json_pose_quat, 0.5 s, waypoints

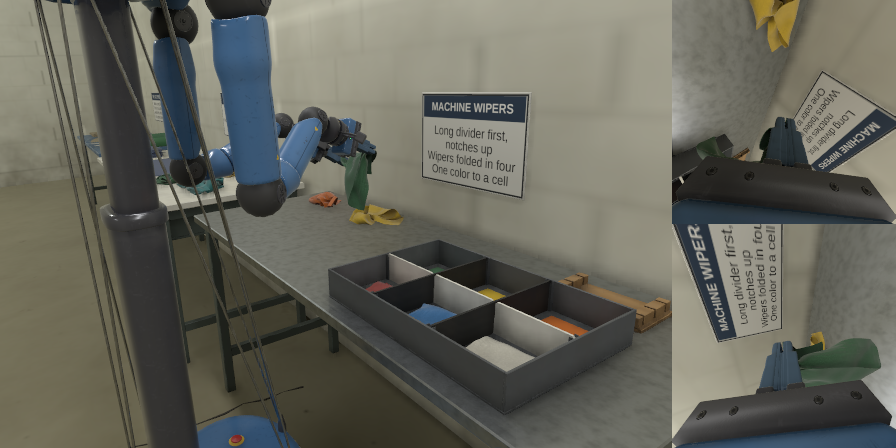R 527 21 314, 89 17 -42, -39 -19 -90, 2. L 547 192 258, 79 -28 -55, 61 18 77, 2. Base. Camera -281 -1105 512, 50 82 -29, 85 -53 -5
{"right": {"position": [0.527, 0.021, 0.314], "rotation": [0.394, -0.680, 0.497, -0.367], "gripper": 0.002}, "left": {"position": [0.547, 0.192, 0.258], "rotation": [0.433, 0.610, 0.635, 0.194], "gripper": 0.002}, "base": [0.000, 0.000, 0.000]}

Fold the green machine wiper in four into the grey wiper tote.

{"right": {"position": [0.533, 0.028, 0.292], "rotation": [0.424, -0.621, 0.590, -0.294], "gripper": 0.005}, "left": {"position": [0.537, 0.204, 0.298], "rotation": [0.360, 0.646, 0.586, 0.330], "gripper": 0.000}}
